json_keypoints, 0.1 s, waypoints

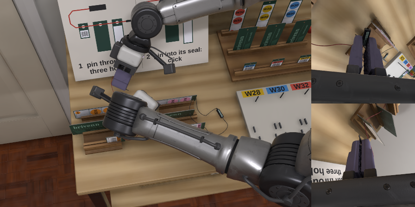R 353 -103 86, 47 47 -75, 28 72 63, 2. L 307 -10 83, -27 -39 -88, -72 -53 46, 7. Base. Camera 360 378 884, -9 -45 -89, -98 17 2
{"right": {"points": [296.9, -159.5, 176.0, 349.8, -111.1, 79.1, 355.9, -95.4, 92.7]}, "left": {"points": [339.9, 37.7, 188.5, 297.2, -16.7, 89.5, 316.8, -2.3, 77.0]}, "base": [0.0, 0.0, 0.000]}

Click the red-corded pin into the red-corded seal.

{"right": {"points": [267.1, -135.4, 159.9, 340.2, -82.9, 79.9, 347.5, -72.9, 95.6]}, "left": {"points": [342.5, 32.7, 185.2, 302.1, -22.1, 85.8, 316.0, -11.4, 76.3]}, "base": [-0.4, -0.1, 0.000]}
